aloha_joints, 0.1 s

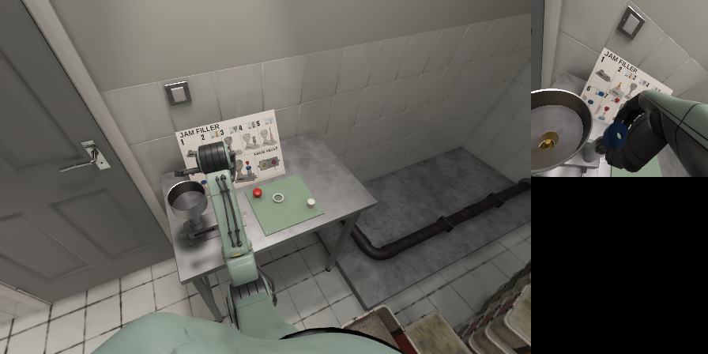R joints -63 27 109 -8 -100 11, 362 536 229, -1 0 -100, 66 75 -1, 47, tips 20 22 149, 31 88 150, 8 89 150, -13 51 67. Torso joints 694. Base. Head 45 48. Camera 86 56 853, 48 47 -74, 70 -71 0
[-1.104, 0.465, 1.901, -0.148, -1.740, 0.190, 0.41, 0.020, 0.022, 0.149, 0.031, 0.088, 0.150, 0.008, 0.089, 0.150, -0.013, 0.051, 0.067, 0.694, 0.000, 0.000, 0.000, 0.779, 0.837]

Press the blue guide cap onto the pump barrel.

[-1.101, 0.448, 1.886, -0.140, -1.711, 0.197, 0.28, 0.022, 0.055, 0.140, 0.029, 0.071, 0.146, 0.008, 0.072, 0.145, -0.013, 0.051, 0.067, 0.694, 0.000, 0.000, 0.000, 0.777, 0.837]
